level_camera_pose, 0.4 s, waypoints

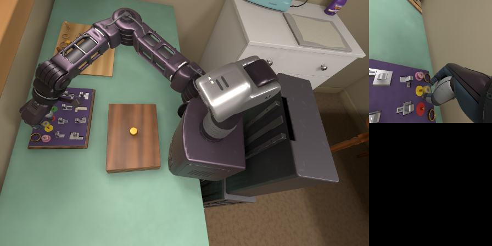R -321 635 270, -14 99 10, -57 0 -82, 7, tips 12 24 105, 13 50 106, 6 37 59, -8 35 52, -18 33 47. Base. Camera 1490, 20 87 45, 97 -23 0
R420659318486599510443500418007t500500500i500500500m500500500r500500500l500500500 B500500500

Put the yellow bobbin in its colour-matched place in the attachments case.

R420660317486599509443500418000t501507498i501494498
